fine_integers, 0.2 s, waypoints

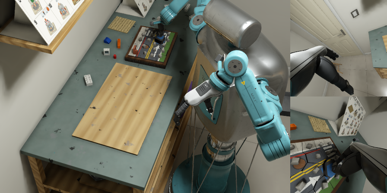R 75 -639 91, 0 1 -100, -24 -97 -1, 4, tips 15 33 124, 16 60 126, 7 43 72. L 387 310 532, 0 0 -100, -100 0 0, 96, tips 15 12 123, 21 -106 124, 4 -106 125. Base. Camera 865 1055 1509, -27 -64 -72, -93 37 2
7548,-63946,9147,-31107,3809,35,373,1526,3292,12412,1550,6020,12555,671,4310,7212,38730,31041,53245,22185,-22210,-37,9600,1516,1198,12310,2120,-10567,12424,411,-10621,12529,0,0,0

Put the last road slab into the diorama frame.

7103,-64902,8640,-31293,2572,-50,184,1528,3458,12373,1595,5835,12535,665,4302,7243,38749,31039,53245,22186,-22209,-43,9600,1516,1198,12310,2120,-10567,12424,411,-10620,12530,2,0,0
